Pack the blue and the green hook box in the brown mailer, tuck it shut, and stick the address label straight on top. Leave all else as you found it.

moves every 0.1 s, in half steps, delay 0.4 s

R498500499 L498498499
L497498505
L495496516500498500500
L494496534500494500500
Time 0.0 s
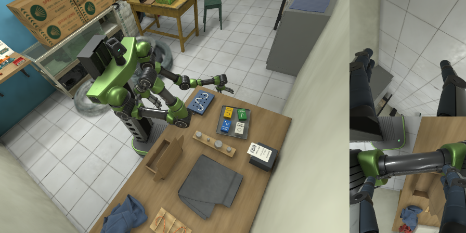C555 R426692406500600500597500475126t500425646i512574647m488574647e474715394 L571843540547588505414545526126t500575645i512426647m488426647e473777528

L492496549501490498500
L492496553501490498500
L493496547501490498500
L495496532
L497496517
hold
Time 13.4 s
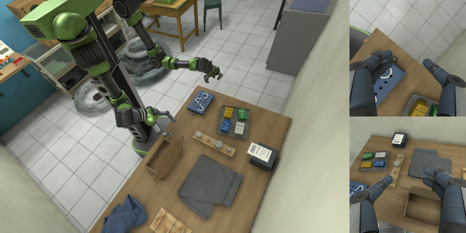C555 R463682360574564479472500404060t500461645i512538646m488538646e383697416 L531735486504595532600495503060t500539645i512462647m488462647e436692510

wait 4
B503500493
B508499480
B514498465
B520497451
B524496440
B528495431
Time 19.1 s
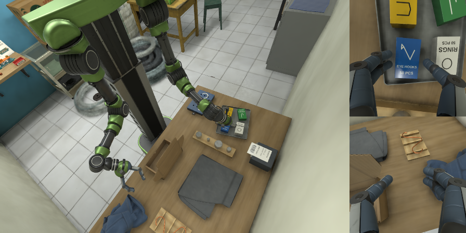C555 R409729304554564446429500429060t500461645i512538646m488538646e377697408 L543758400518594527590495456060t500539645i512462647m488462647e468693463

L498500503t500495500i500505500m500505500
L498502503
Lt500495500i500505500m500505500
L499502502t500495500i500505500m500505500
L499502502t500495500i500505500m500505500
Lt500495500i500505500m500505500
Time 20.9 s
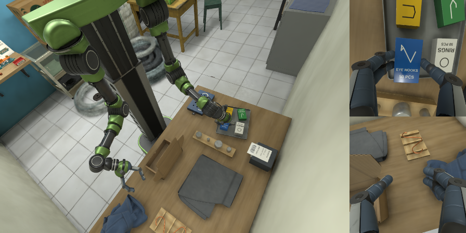C555 R409729304554564446429500429060t500461645i512538646m488538646e377697408 L538750400515597517593492465045t500531645i512469646m488469646e463695470

L387464510427434529500
L388470509430432533500
L392476502430432536500
L394482498432432537500
L397488493434432540500
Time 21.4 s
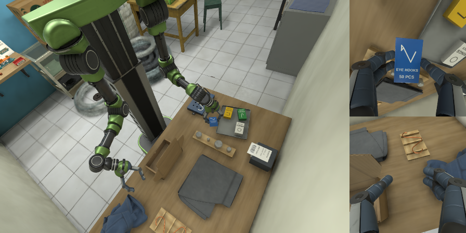C555 R409729305554564446429500429060t500461645i512538646m488538646e377697408 L516741402504595470600499509045t500531645i512469646m488469646e449696492

L401494491436434546500
L408498487438434550500
L412500483441434553500
L417502479443434557500
L420502474447434559500
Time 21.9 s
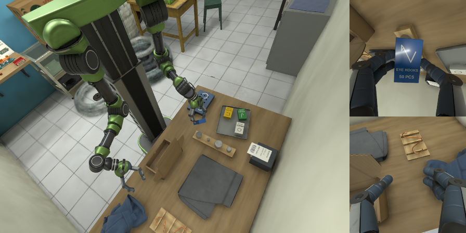C555 R409729304554564446429500429060t500461645i512538646m488538646e377697408 L494736401508572431581536546045t500532645i512469646m488469646e442692512

L424502471448434560500
L426502468452434562500
L429500463454432566500
L430500457456432567500
L432498451460432567500
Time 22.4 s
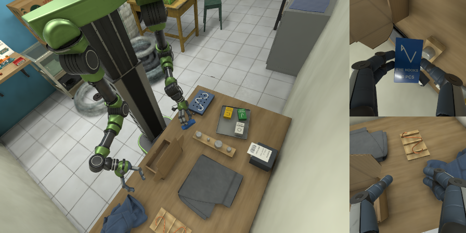C555 R409729305554564446429500429060t500461645i512538646m488538646e377697408 L477736396523545414535579550045t500532645i512469646m488469646e451690520

L432496446462434568500
L433492440466434570500
L435490436469434572500
L438486431475432574500
L439486427479432576500
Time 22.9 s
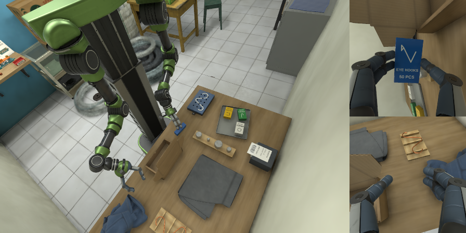C555 R409729305554564446429500429060t500461645i512538646m488538646e377697408 L463736387548534419475594524045t500532645i512469646m488469646e459693510

L439486422483434576500
L439490418485434577500
L441494414488436579500
L442498413490436580500
L445504412493438582500
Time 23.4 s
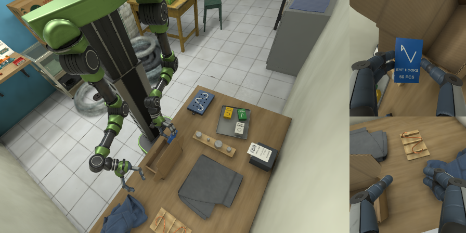C555 R409729304554564446429500429060t500461645i512538646m488538646e377697408 L451734373562548438430569483045t500532645i512469646m488469646e454696490

L450510412493440582500
L458516413495442580500
L467520418495446576500
L477518433496456562500
L483514453496468546500
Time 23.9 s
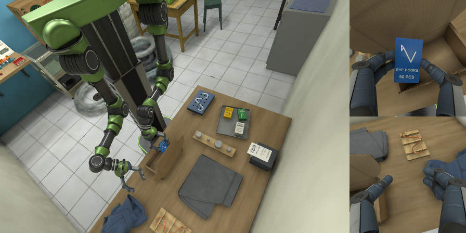C555 R409729304554564446429500429060t500461645i512538646m488538646e377697408 L438735355550577461421523443045t500532645i512469646m488469646e448695468

L490508473496482526500
L494502490497492512500
hold
hold
hold
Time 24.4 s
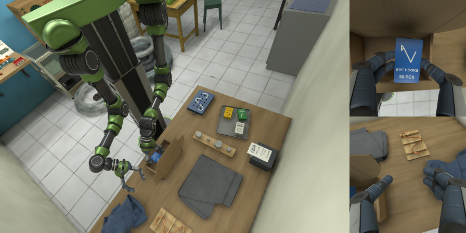C555 R409730304554564446429500429060t500461645i512538646m488538646e377697408 L432739341522593471441489420045t500532645i512469646m488469646e447692455

L501508503
L502520504
L501542505500502500500
L501558505
L501570505
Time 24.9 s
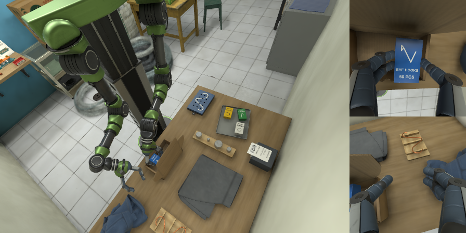C555 R409729304554564446429500429060t500461645i512538646m488538646e377697408 L431740340520594471444486419045t500532645i512469646m488469646e447691455

L501572503
L501566503
L501554503
L500538504
L498524503
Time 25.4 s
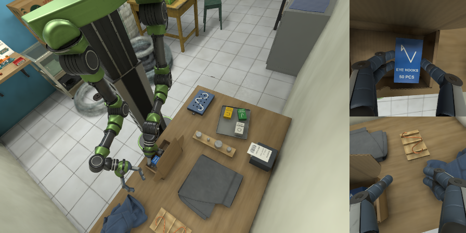C555 R409729304554564446429500429060t500461645i512538646m488538646e377697408 L432751340519594471443487419045t500532645i512469646m488469646e447691455

hold
hold
hold
L501498503
hold
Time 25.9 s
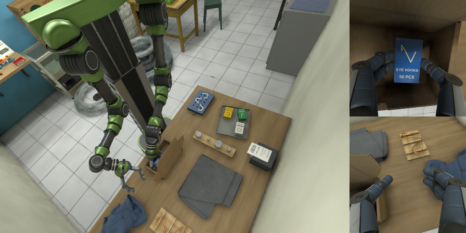C555 R409729304554564446429500429060t500461645i512538646m488538646e377697408 L432760340519594471443487419045t500532645i512469646m488469646e447691454

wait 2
Lt500492499i500506499m500506499
L501496503t500497500i500502500m500502500
Lt500501500i500499500m500499500
L501492503t500502500i500498500m500498500
L501486503t500503500i500497500m500497500
L499476502t500503500i500496500m500496500
L498452503i500497500m500497500
L496428507t500502500
L497408517501504494500t500502500i500499500
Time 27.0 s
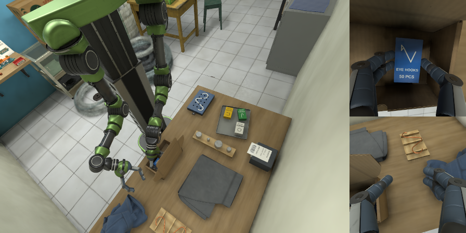C555 R409729304554564446429500429060t500461645i512538646m488538646e377697408 L432759340519594471443486419049t500534645i512468647m488467647e447691454

L502402529502508485500i500499500m500499500
L517418550503516467500
L535440571506526450500
L551464590510534436500
L561476601512540428500
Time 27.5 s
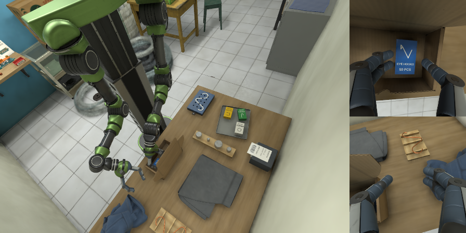C555 R409729304554564446429500429060t500461645i512538646m488538646e377697408 L431747341520593471442487420055t500537645i512465647m488464647e447692457

L570484606515542423500
L574486606518546422500
L578488604520548423500
L579490598522550427500
L582496593527552430500
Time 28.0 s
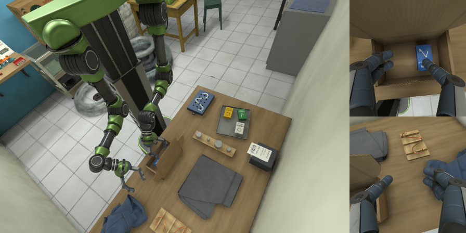C555 R409729304554564446429500429060t500461645i512538646m488538646e377697408 L440737357548582468427517434056t500537645i512464647m488464647e449695471

L586500586531552432500
L589504578534554434500
L588506571537556438500
L590508564541556443500
L589508562546558446500
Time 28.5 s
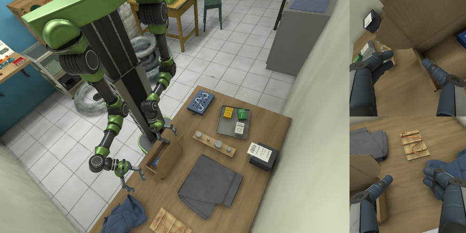C555 R409729304554564446429500429060t500461645i512538646m488538646e377697408 L457735376571555456430563467056t500537645i512464647m488464647e455696491

L591506558549558448500
L593504555552558452500
L595502551553558453500
L597500548554558455500
L599498544557560459500
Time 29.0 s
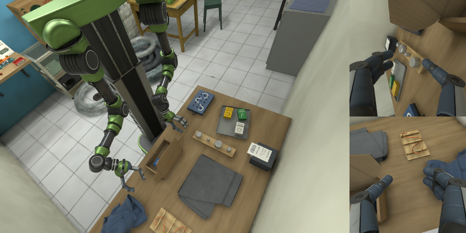C555 R409729304554564446429500429060t500461645i512538646m488538646e377697408 L476736390570540440459590512056t500537645i512464647m488464647e455694508

L601496541559558463500
L603498538561560467500
L605498534564560470500
L607500531565560476500
L608500529565560480500
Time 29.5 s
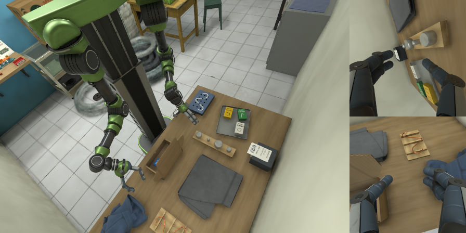C555 R409729305554564446429500429060t500461645i512538646m488538646e377697408 L496736399555545429502584555056t500537645i512464647m488464647e446692513

L609502527566562483500
L608502526565564487500
L608504526565564492500
L606502525565564496500
L607502523566566499500
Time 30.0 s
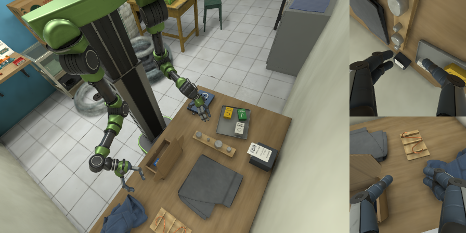C555 R409729304554564446429500429060t500461645i512538646m488538646e377697408 L517737406535568435544550575056t500537645i512464647m488464647e443695499

L606502521564566501500
L607502519565566504500
L608502517566564506500
L609502516565564508500
L606502514565564508500
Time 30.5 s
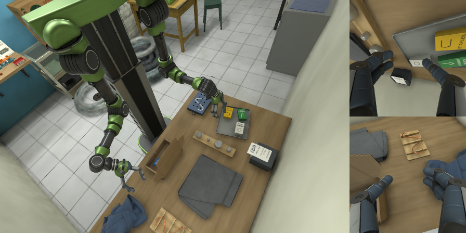C555 R409729304554564446429500429060t500461645i512538646m488538646e377697408 L538738411512591461578515561056t500537645i512464647m488464647e458696480

L601502513562562509500
L592502513559558509500
L575500511549546508500
L552500510536534505500
L529498506520520502500
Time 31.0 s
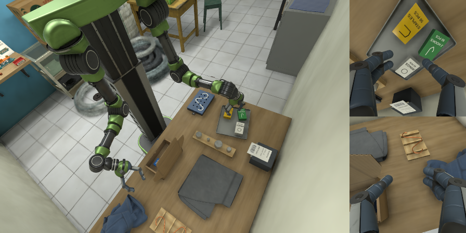C555 R409729304554564446429500429060t500461645i512538646m488538646e377697408 L560740415498600503597501522056t500537645i512464647m488464647e480690463

L512498503509510501500
L503498502
hold
hold
L500510504t500502500i500498500m500498500
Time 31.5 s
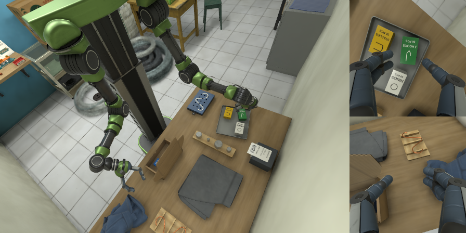C555 R409729304554564446429500429060t500461645i512538646m488538646e377697408 L573740417498595532600504495056t500537645i512464647m488464647e490684455

L499524506
L500546512
L501562514
L500572516
L501572514
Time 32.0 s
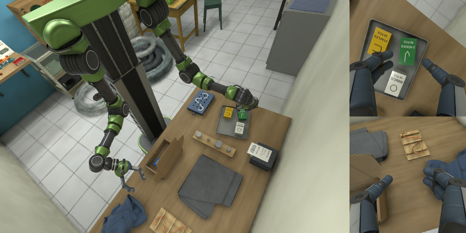C555 R409729304554564446429500429060t500461645i512538646m488538646e377697408 L574741417499594533600503495058t500538645i512463647m488463647e490684455

L499564513
L498552511
L498536508
L499524506
hold
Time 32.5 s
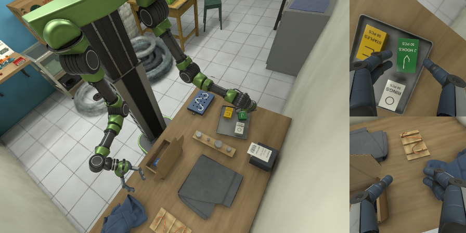C555 R409729304554564446429500429060t500461645i512538646m488538646e377697408 L574754420498594533600504495060t500539645i512462647m488462646e491683455

hold
hold
hold
L499500502500498500500t500495500i500505500m500505500
hold
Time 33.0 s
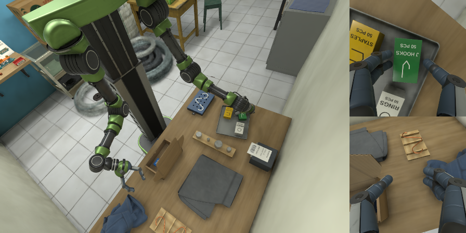C555 R409729304554564446429500429060t500461645i512538646m488538646e377697408 L574760421498594533600503495060t500539645i512462647m488462646e492683455

L499502502t500495500i500505500m500505500
Lt500495500i500505500m500505500
Lt500495500i500505500m500505500
L499500502t500495500i500505500m500505500
Lt500498500i500501500m500501500
L499498502t500494499i500504499m500504499
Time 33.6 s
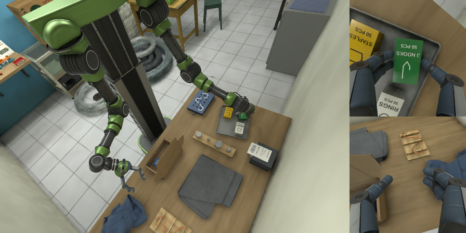C555 R409729304554564446429500429060t500461645i512538646m488538646e377697408 L574761421498594533600503496050t500534645i512467647m488467647e492682455

L499488502t500491498i500507499m500507499
L497474501498500499500t500490497i500507498m500507498
L490454501495496497500t500489497i500508498m500508498
L479438499489490496500t500490498i500509498
L456434500476474493500
L436436499464460490500
L413446498452446488500
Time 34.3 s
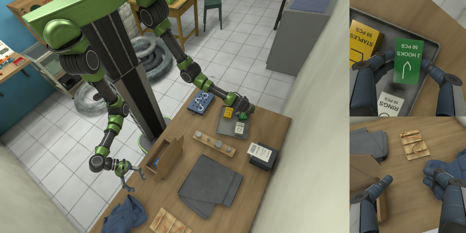C555 R409729304554564446429500429060t500461645i512538646m488538646e377697408 L574759421499595532600503496045t500531645i512469647m488469647e491684456

L399452498444438488500
L388456497440432488500
L385458495440430488500
L384462492439430490500
L386466489440430492500
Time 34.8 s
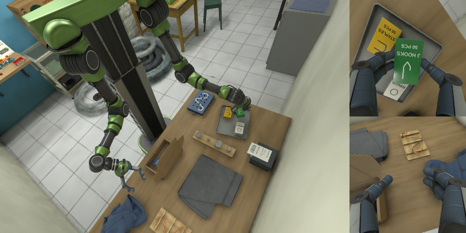C555 R409729304554564446429500429060t500461645i512538646m488538646e377697408 L563747420500599511598498519045t500531645i512469646m488469646e476692466

L390472486438432496500
L394476484437432497500
L397482481436432499500
L401486479436432502500
L407490477435432504500
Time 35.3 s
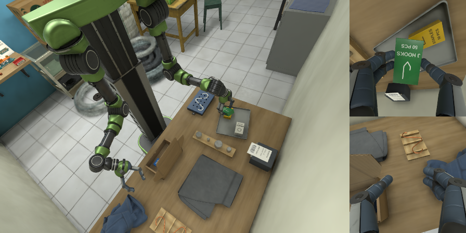C555 R409729304554564446429500429060t500461645i512538646m488538646e377697408 L540739417513595471577509563045t500531645i512469646m488469646e455697483

L410494475436432506500
L414496473435430508500
L415500471436430511500
L418502470436432514500
L419504468437432516500
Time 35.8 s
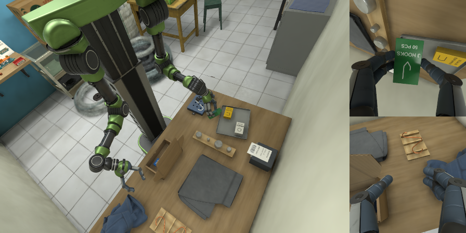C555 R409729304554564446429500429060t500461645i512538646m488538646e377697408 L520736412535574443542542581045t500531645i512469646m488469646e443695501

L417502467438432522500
L415500466439432525500
L411496466441432530500
L409494465445432535500
L406494463447432539500
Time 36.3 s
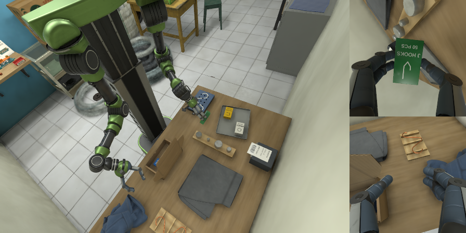C555 R409729304554564446429500429060t500461645i512538646m488538646e377697408 L503735405560551439500577564045t500531645i512469646m488469646e447693511

L404492462451432541500
L402492458455432545500
L399494455457432549500
L399494447461432551500
L399498443463432555500
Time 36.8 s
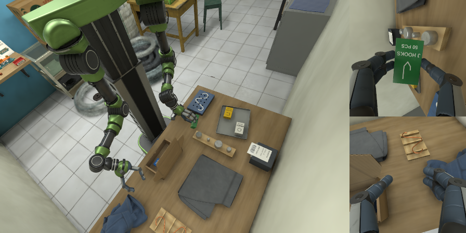C555 R409729304554564446429500429060t500461645i512538646m488538646e377697408 L485735397577544454460590519045t500531645i512469646m488469646e454695504

L402500433466434559500
L407502422466436561500
L414506410470438563500
L423510399470440566500
L433516393470444566500
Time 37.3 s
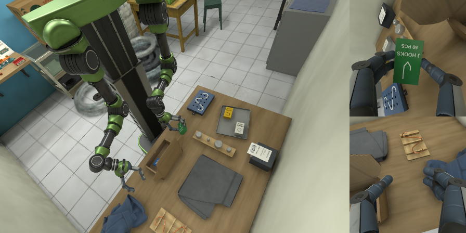C555 R409729304554564446429500429060t500461645i512538646m488538646e377697408 L465734387576561477435569469045t500531645i512469646m488469646e453697487

L446518394472448563500
L461518412478460552500
L473514435484470539500
L486508464
L495504485494492510500
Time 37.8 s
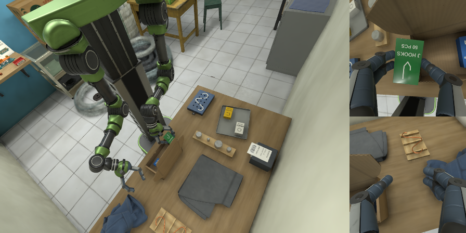C555 R409729304554564446429500429060t500461645i512538646m488538646e377697408 L448737367549586489436528429045t500531645i512469646m488469646e449695468

hold
L501498503
hold
hold
L501508503
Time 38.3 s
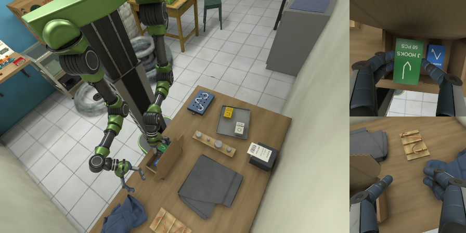C555 R409729304554564446429500429060t500461645i512538646m488538646e377697408 L443740356532594488445508417045t500531645i512469646m488469646e449694463

L498520503
L498542503
L498558503
L501570503
L501574503
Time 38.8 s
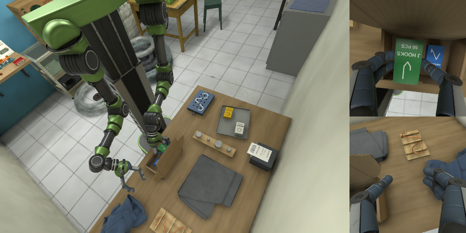C555 R409729304554564446429500429060t500461645i512538646m488538646e377697408 L443741356531594488445508417045t500531645i512469646m488469646e449694463

L501566503
L498556503
L498538503
L498524503
L501510503
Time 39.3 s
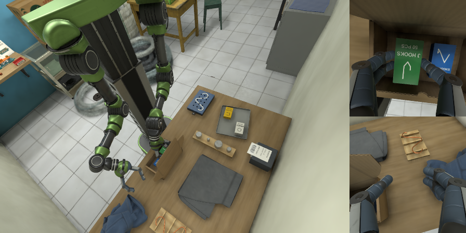C555 R409729304554564446429500429060t500461645i512538646m488538646e377697408 L443755356531594488445508417045t500531645i512469646m488469646e449694463

hold
hold
L501498503500498500500
hold
hold
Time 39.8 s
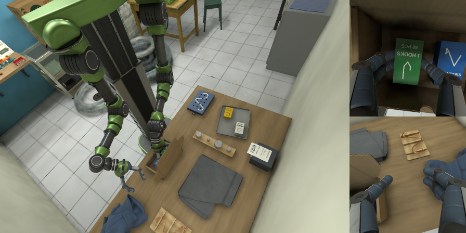C555 R409729304554564446429500429060t500461645i512538646m488538646e377697408 L443761356531594488445508417045t500531645i512469646m488469646e449694462

hold
Rt500502500i500498500m500498500 Lt500495499i500504499m500504499
Rt500506499i500496500m500496500 Lt500499500i500501500m500501500
Rt500502500i500499500m500499500 L499496502t500502500i500498500m500498500
Rt500499500 L499494502t500503500i500497500m500497500
L499488502t500504500i500496500m500496500
L501478503
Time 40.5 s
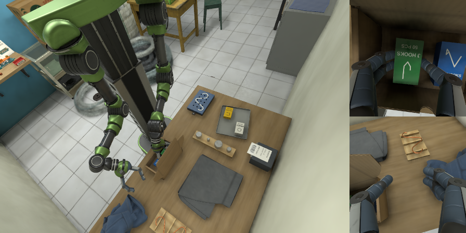C555 R409729304554564446429500429057t500463645i512537646m488537646e377697408 L443761356532594488446508416046t500532645i512469646m488469646e449694462

L500456504i500497500
L499432506
L496410514498502499500t500501500m500499500
L500396528497506498500
L518398552494516494500
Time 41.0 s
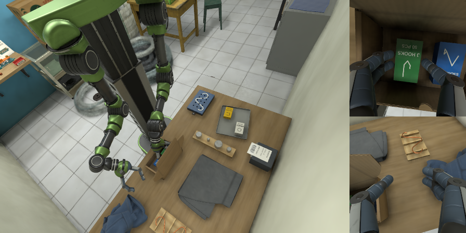C555 R409729304554564446429500429057t500462645i512536646m488536646e377697408 L443757356532594488446508416054t500536645i512465646m488465646e449694462

L540408577492524490500
L570422597490532489500
L595432607489538491500
L616440606487540490500
L628444598486538492500
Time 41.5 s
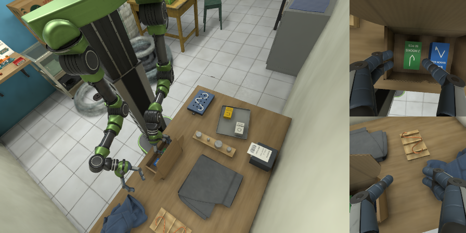C555 R409729304555564446429500429057t500462645i512536646m488536646e377697408 L445738363533593483440506420056t500537645i512464646m488464646e451696471

L637448587483536490500
L643452577478532490500
L649456567473532487500
L653462560469530486500
L652466553465528484500
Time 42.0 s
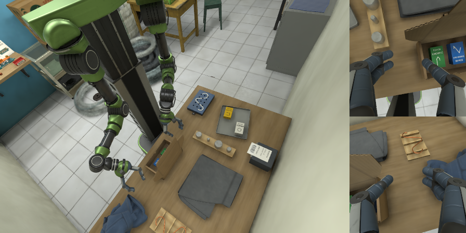C555 R409729304554564446430500429057t500462645i512536646m488536646e377697408 L467726383531589466421504438056t500537645i512464646m488464646e451696495

L645472546463526483500
L620478536467520485500
L590486525475516488500
L554490515
L525494508493504496500
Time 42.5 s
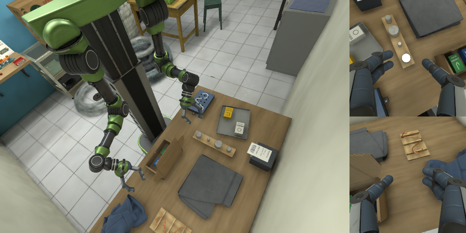C555 R409729304554564446429500429057t500462645i512536646m488536646e377697408 L498718394528576441410500457056t500537645i512464646m488464646e442695497

L507498504
hold
hold
hold
hold
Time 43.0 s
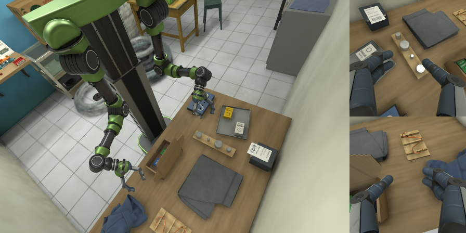C555 R409729304554564446429500429057t500462645i512536646m488536646e377697408 L510715397527567431407500463056t500537645i512464646m488464646e443696492

hold
B497495500
B492485501
B486474501
B481464502
B476455502
B473448502
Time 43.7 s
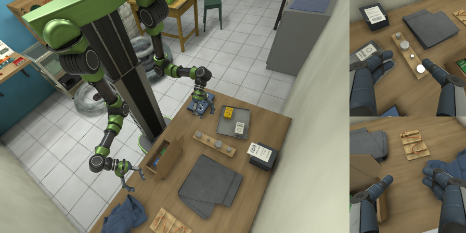C555 R408729304554564446429500429057t500462645i512536646m488536646e375697407 L509716397527567431407499463056t500537645i512464646m488464646e440696492

B470443502
B469441503
B469441503
B470442503
B471446503
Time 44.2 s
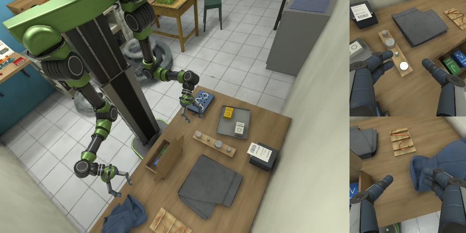C555 R385729296555564446430500429057t500462645i512536646m488536646e350697398 L485715389528567431407500463056t500537645i512464646m488464646e415696483

B474451503
B478459502
B483467501
B488477501
B494488500
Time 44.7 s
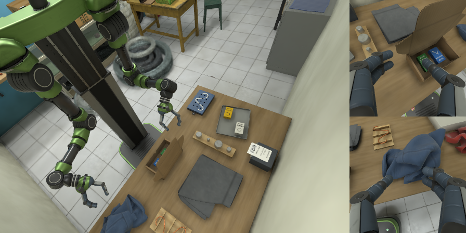C555 R355730285556564447431501428057t500462645i512536646m488536646e319697387 L453715379529567431408500461056t500537645i512464646m488464646e383696473

hold
hold
hold
hold
hold
